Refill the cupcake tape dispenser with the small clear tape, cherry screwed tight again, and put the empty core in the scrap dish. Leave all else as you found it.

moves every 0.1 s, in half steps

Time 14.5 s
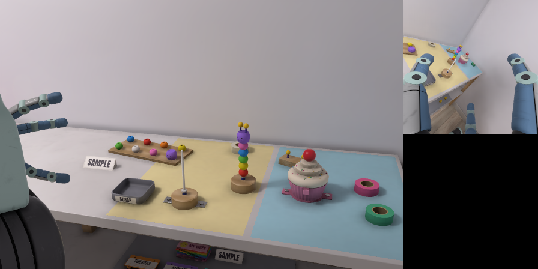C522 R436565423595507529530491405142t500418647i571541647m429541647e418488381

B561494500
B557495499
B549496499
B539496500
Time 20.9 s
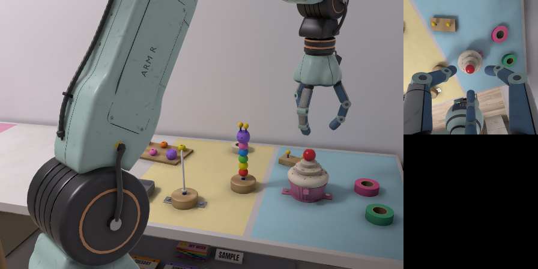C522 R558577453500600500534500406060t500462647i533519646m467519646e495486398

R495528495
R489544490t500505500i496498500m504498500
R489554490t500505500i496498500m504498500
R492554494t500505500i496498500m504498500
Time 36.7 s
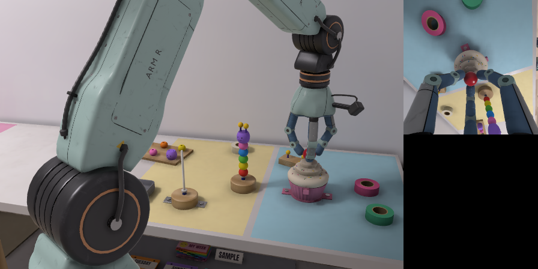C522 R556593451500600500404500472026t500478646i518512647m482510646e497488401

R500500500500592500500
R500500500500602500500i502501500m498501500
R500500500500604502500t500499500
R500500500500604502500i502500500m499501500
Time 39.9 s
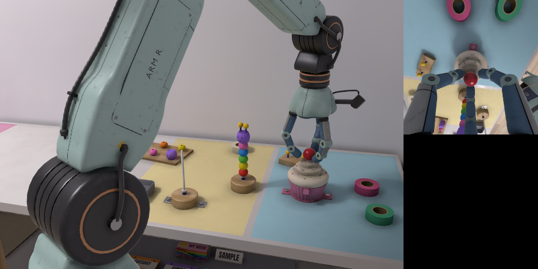C522 R556593451500600500436500423032t500476646i521513647m479512646e497488401

hold
R500500500500498500500t500504500i496497500m504498500
R500500500500492500500
R500500500500478500500i496497500
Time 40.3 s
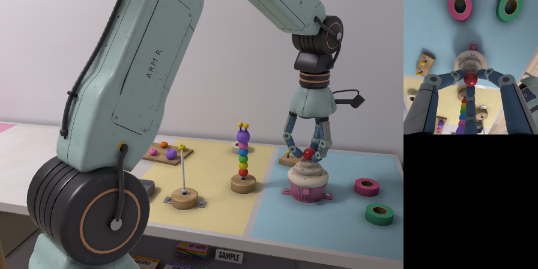C522 R556593451500600500440500420026t500479646i518511647m482510646e497488401

R500500500500458500500i496497500m504498500
R500500500500430500500i497498499m503499499
R500502500500406500500t500507497i491494495m509495495
R500502500500394500500t500512495i485491491m515492492
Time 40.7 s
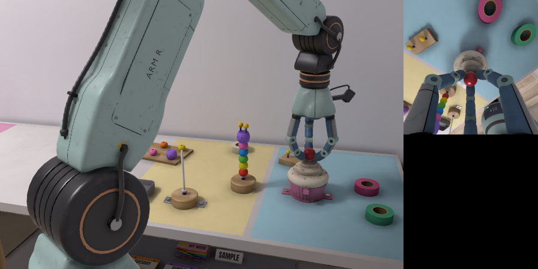C522 R556593450500600500492500400023t500480646i516510646m483509646e497488401

R500500500500392500500t500514494i483490490m517491491
R498500500500392500500t500513494
R498500500500394500500
R500500500500392500500
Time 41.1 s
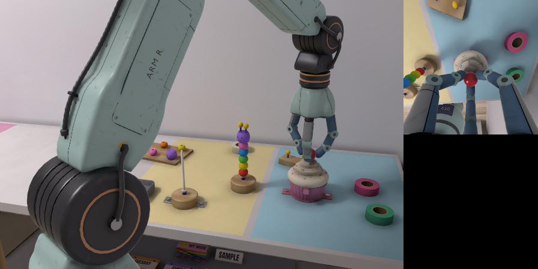C522 R556593451500600500567500426022t500481646i516510646m484509646e497489401

R500500500500394500500
R500500500500394500500
R498500500500394500500
R498500500502392500500
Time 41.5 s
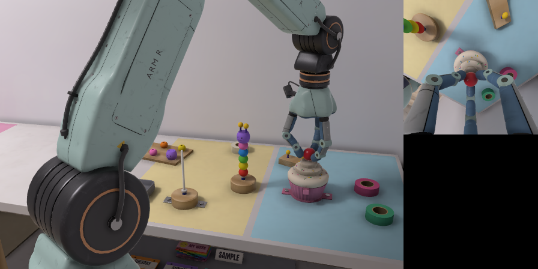C522 R556593451500600500600500496022t500481645i516510646m484509646e497489401

R500500500502392500500
R500500500500392498500
R500500500500392498500
R500500500500394500500
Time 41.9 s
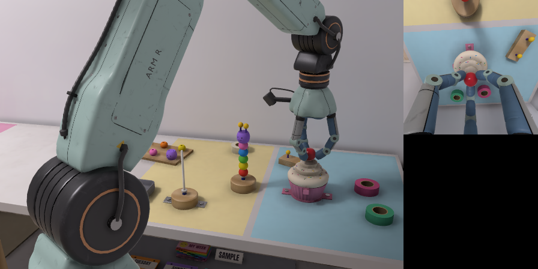C522 R556593451500600500572500570022t500481645i516510646m484509646e497488401

R500500500500394500500
R500500500500392498500
R500500500500392498500
R500500500500394500500
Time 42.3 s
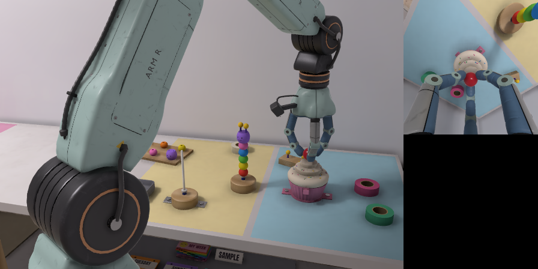C522 R556593451500600500500500600022t500481646i516510646m484509646e497488401

R500500500500392500500
R500500500500392498500
R500500500500394498500
R500500500500394498500
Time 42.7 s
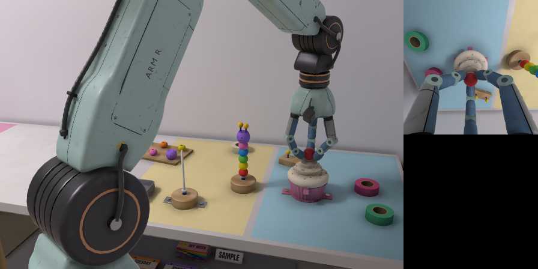C522 R556593451500600500428500569022t500481646i516510646m484509646e497488401

R500500500500394498500i485489491
R500500500500392500500
R500500500500392500500
R500500500500392498500
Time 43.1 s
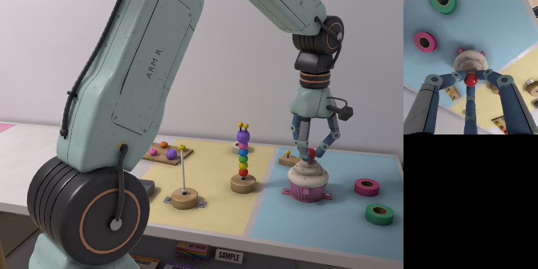C522 R556593451500600501400500496022t500481646i516509646m484509646e497488401

R500500500500400498500
R500498500500428500500
R500496500500460500500
R500496500500484500500
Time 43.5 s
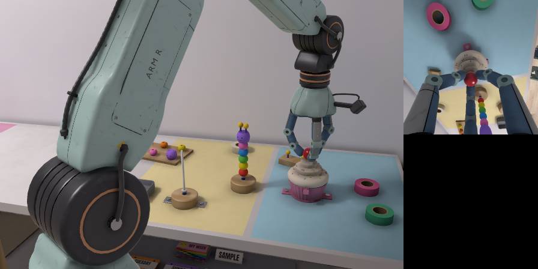C522 R556593451500600500412500452022t500481646i516509646m484509646e497488401

hold
hold
R500500500
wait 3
R500498500500504500500t500510496i486491493m513492493
R500496500500510500500t500504498i494496497m506496497
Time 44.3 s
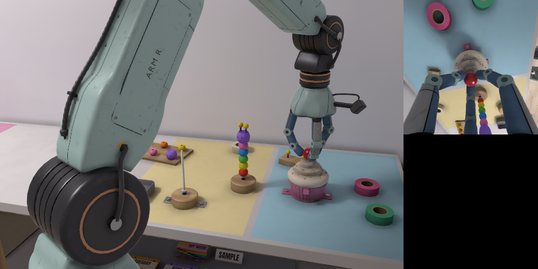C522 R556593451500600500411500453022t500481646i517509646m484509646e497488401

R500496500500528500500t500499500i501500500m499500500
R500498500500550500500t500497500i502502500m497501500
R500498500500574500500i502502500m497501500
R500500500500592500500
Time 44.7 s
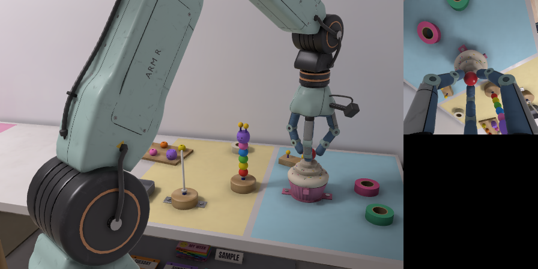C522 R556592451500600500400500495028t500478646i519510646m481511646e497488400

R500500500500602500500
R500500500500604502500t500499500i501501500m499501500
R500500500500604502500i501501500m499501500
R500502500500604500500t500499500i501501500m498501500
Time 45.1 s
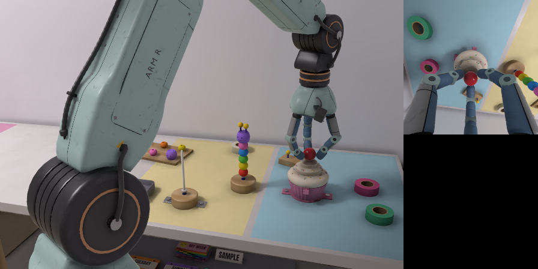C522 R556593451500600500426500567030t500477646i520511647m480511646e497488400

R500502500500604500500i501501500
R500500500500604502500t500499501
R500500500500602502500
R500500500500604500500
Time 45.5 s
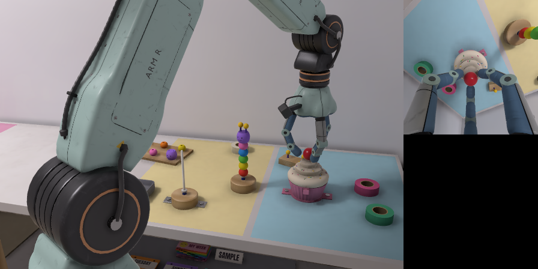C522 R556593451500600500494500600033t500476647i521512647m479512646e497488401

R500500500500604500500
R500500500500602502500
R500500500500604502500
R500500500500604500500
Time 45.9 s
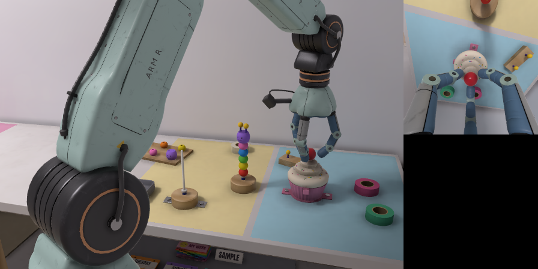C522 R556593451500600500566500575033t500476647i521512647m479512646e497488401

R500500500500604500500
R500500500500604502500
R500502500500602502500
R500502500500604500500
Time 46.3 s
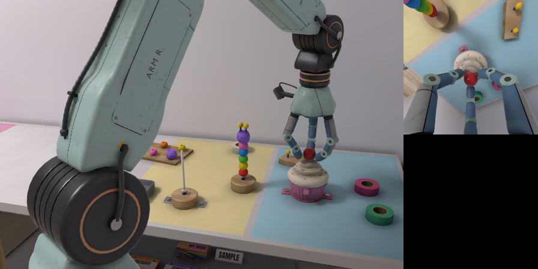C522 R556593451500600500600500508033t500476647i521512647m479512646e497488401

R500500500500604500500
R500500500500604500500
R500500500500604500500
R500500500500604500500
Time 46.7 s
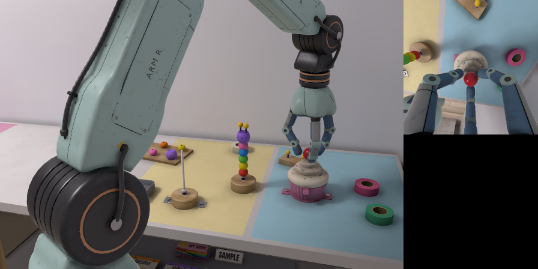C522 R556593451500600500576500435033t500476647i521512647m479512646e497488401

R500500500500604500500
R500500500500604500500
R500500500500604500500
R500500500502604500500
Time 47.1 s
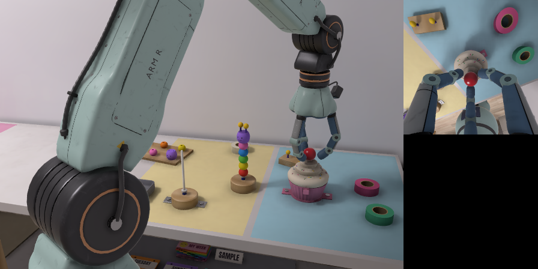C522 R556593451500600500509500400033t500476647i521512647m479512646e497488401

R500500500502604500500
R500500498500602502500
R500500500500584502500
R500502500500562500500
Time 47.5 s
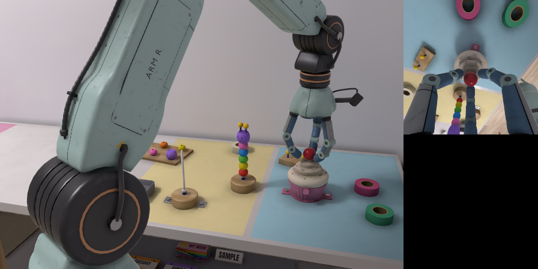C522 R556593451500600501444500417033t500476647i521512647m479512646e497488401

R500500500500534500500
hold
R500500500
R500500500500500500500
hold
R500500500t500506500i496497500m504498501
R500500500500498500500
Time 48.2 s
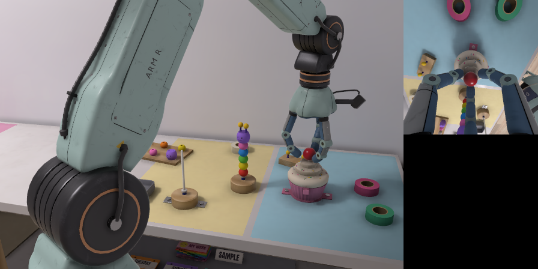C522 R556593451500600501436500423031t500477647i520512647m479512646e497488401

R500500500500494500500t500506500i496497500m504498500
R500500500500478500500t500501500i495498500m505497500
R500500500498458500500t500500499i500500499m505497499
R500500500500430498500t500507497i494496497m507496497
